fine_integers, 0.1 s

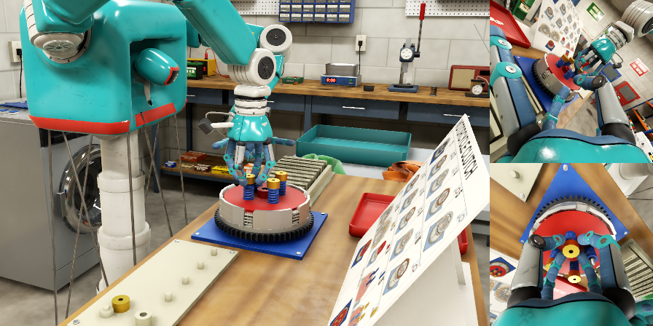R 427 -234 963, 0 0 -100, 19 98 0, 29, tips 0 -21 123, 22 0 123, 0 21 123, -21 0 123. L 388 -44 979, 52 -85 1, 0 2 100, 12, tips 0 13 123, 96 0 109, 0 -13 123, -93 0 111. Base. Camera 657 -1074 1242, -26 92 -28, 96 28 2
42696,-23391,96252,-2924,-31237,36,2877,0,-2117,12329,2160,0,12257,0,2100,12274,-2073,0,12307,38810,-4356,97871,15134,4376,4239,1233,0,1284,12295,9613,0,10865,0,-1289,12283,-9294,0,11143,0,0,0

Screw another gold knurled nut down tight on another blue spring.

42687,-23414,96211,-2378,-31275,38,3189,0,-2283,12343,2210,0,12253,0,2204,12281,-2273,0,12307,38799,-4363,97872,15134,4375,4238,1226,0,1235,12317,9568,0,10885,0,-1277,12285,-9616,0,10830,0,1,-1
